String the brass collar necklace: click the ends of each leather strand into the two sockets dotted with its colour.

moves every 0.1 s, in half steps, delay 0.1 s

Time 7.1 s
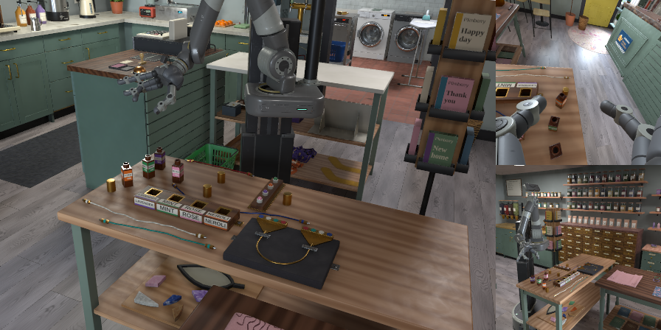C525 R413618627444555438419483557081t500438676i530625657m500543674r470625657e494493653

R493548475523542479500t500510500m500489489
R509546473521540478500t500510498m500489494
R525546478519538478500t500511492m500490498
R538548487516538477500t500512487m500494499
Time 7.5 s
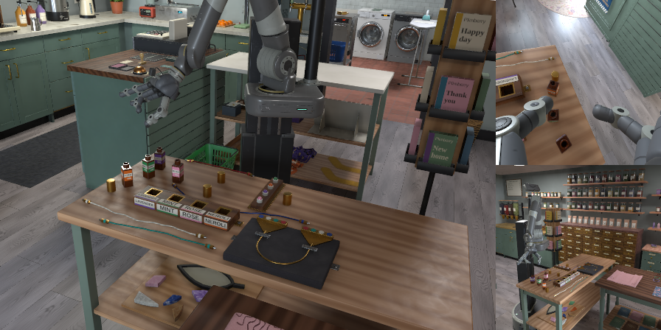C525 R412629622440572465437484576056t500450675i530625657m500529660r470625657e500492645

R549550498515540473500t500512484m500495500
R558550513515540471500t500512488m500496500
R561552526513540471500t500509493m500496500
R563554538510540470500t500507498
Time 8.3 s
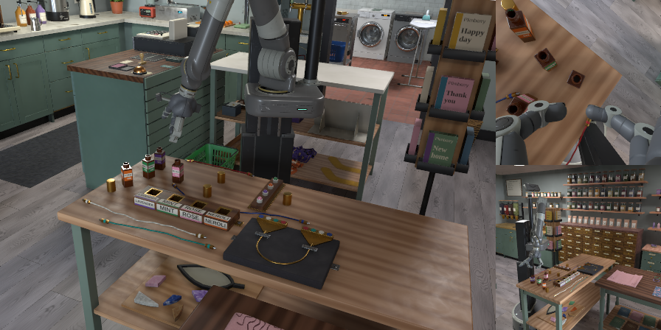C525 R437651635469595507484488598026t500472658i530625657m500521660r470625657e501495630

R548540545499530475500t500502500i500499500m500499500r500499500
R541538542499528475500t500505499i500498502m500494498r500498502
R535536536498526478500t500503501i500502498m500504502r500502498
R529532527496524480500
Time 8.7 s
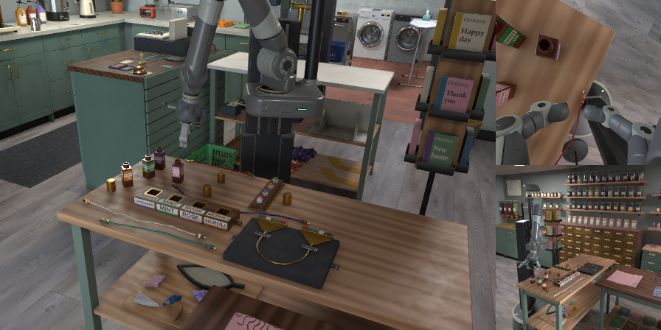C525 R447660645489599512505489599018t500476657i530623658m500516658r470624658e489498637

R521526521498520484500
R511518516499512488500i500502498r500502498
R507512509498506492500
R501506504499504496500
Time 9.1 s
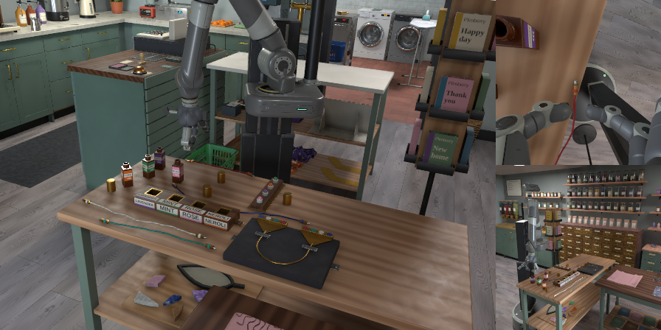C525 R452666649501599511517489598020t500477658i530622659m500520660r470622659e479502645

hold
hold
hold
R500508500e491506505
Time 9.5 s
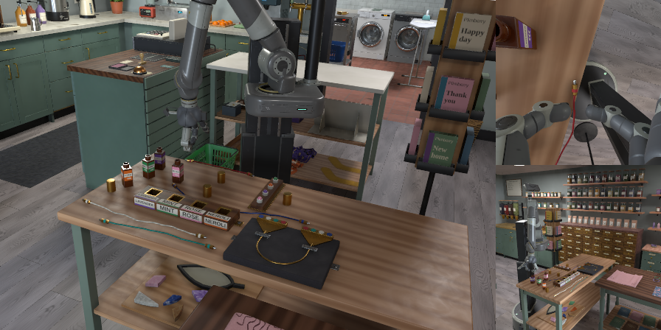C525 R452666649502599511518489598020t500477658i530623659m500520660r470623659e477502647

R499516498e482512503
R498514499
hold
hold
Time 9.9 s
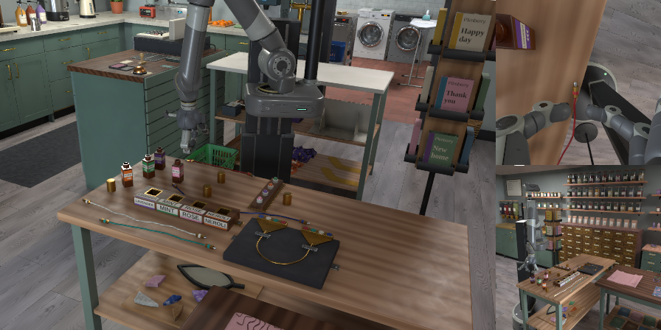C525 R451669649502599511518489598020t500477658i530623659m500520660r470623659e475504647

hold
hold
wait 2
R499500502501500502500
R497500503
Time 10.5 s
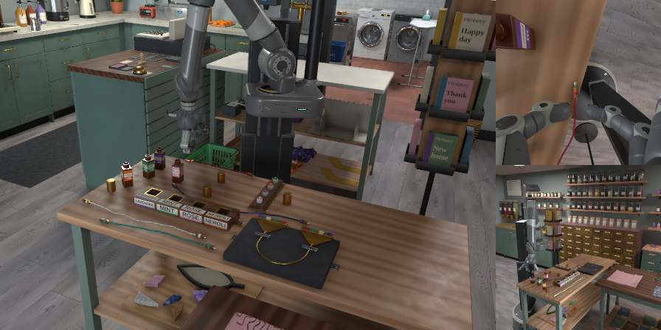C525 R451669649502599511518489598020t500477658i530623659m500520660r470623659e475504647

R494500502501500502500e499500502
R494500502501500504500e499500504
R494500502501500504500
R492500502501500504500
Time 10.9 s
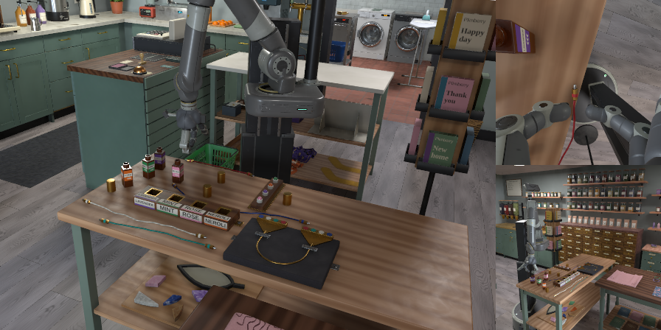C525 R450669650500599511518489598020t500477658i530623659m500520660r470623659e475504647

R490500503501500504500e500500500
R490500501501500504500e499500502
R488500501499500504500e498500501
R488500501500500506500e500500500
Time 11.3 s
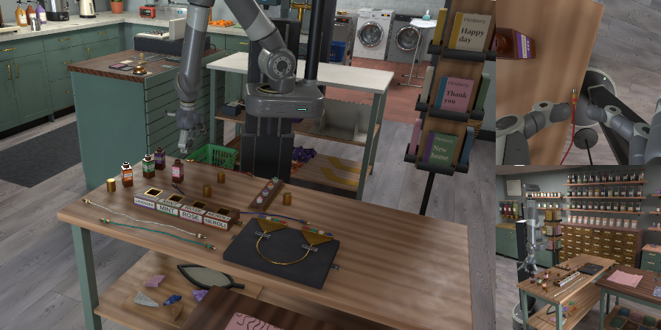C525 R448669650497599512518489598020t500477658i530623659m500520660r470623659e475504647

R488500501
R489500499500500506500e499500498
R487500498500500506500e499500496
R488500495500500506500e499500498
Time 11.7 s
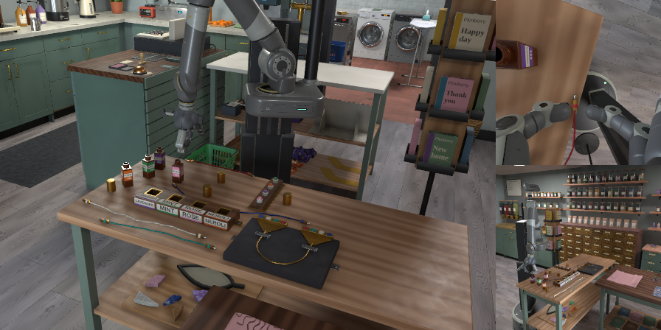C525 R445669650493599512519490598020t500477658i530623659m500520660r470623659e474504648

R486500496498498507500
R486500496497498505500e499500498
R488500493497500505500e499500502
R490500493497500505500e498500501
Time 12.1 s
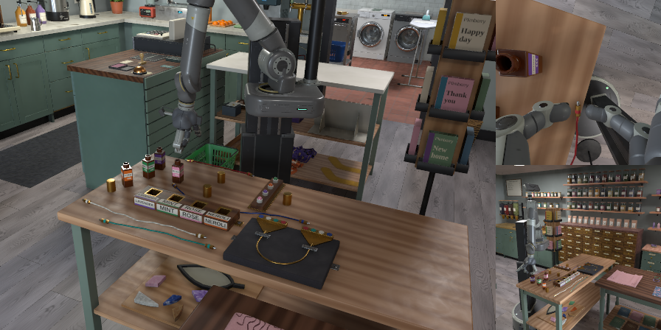C525 R442669649489599510518492598020t500477658i530623659m500520660r470623659e474505647

R491500490495500505500e500500500
R490500488495500504500e500502500
R492502488495498504500e499502498
R492502488495498504500e498502499
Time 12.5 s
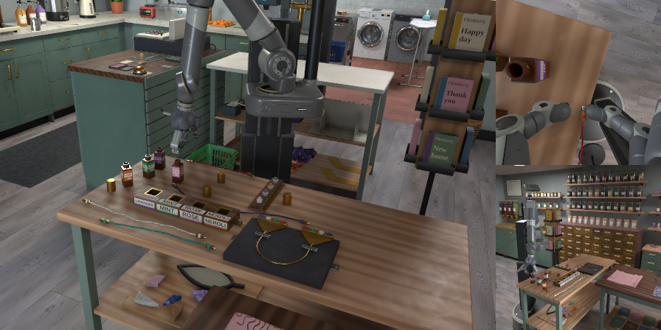C525 R440669647486599507519496598020t500477658i530623659m500520660r470623659e474505647

R496500487494500502500
R498500486494500502500
R499502488494498500500e498500501
R501502487494498500500e498502501
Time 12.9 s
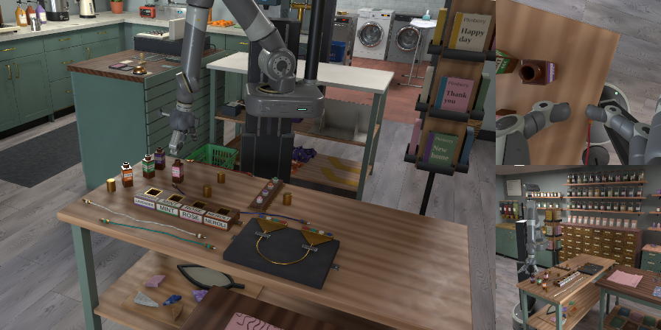C525 R439669644484599503518500598020t500477658i530623659m500520660r470623659e473505647

R504502486494500500500e498500501
R507502488495500497500e498500501
R509502489495500495500e498502501
R507502490495500495500
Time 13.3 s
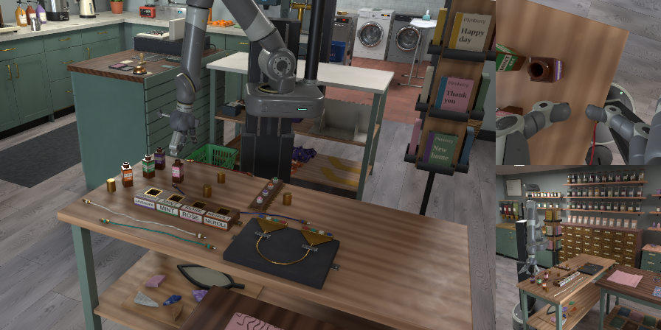C525 R440670641485599499517504598020t500477658i530623659m500520660r470623659e473505647

R510502491
R512504492496498495500e497502505
R513504496498498494500e498502501
R514502498500500494500e498502501
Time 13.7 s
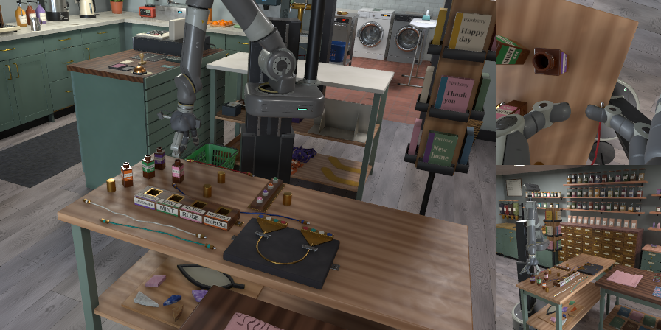C525 R442670639488599496517506598020t500477658i530623659m500520660r470623659e472506648

R515502500500500492500e498502501
R515504502500500492500e498502501
R513504502500500494500e498502501
R514502504503500495500e498500501
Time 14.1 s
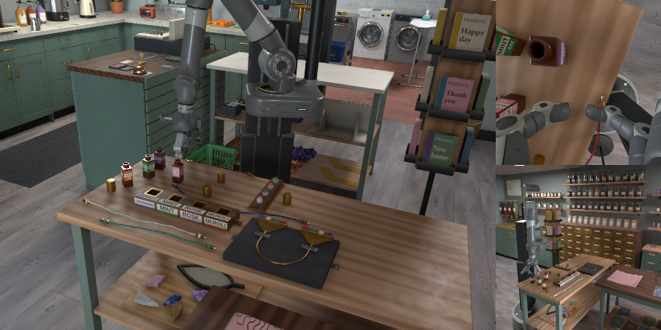C525 R445671639493600496517506598020t500477658i530623659m500520660r470623659e472506648

R514502506503500495500
R512502507503500495500
R511502509505500495500e499502498
R509500510505500495500e499502502
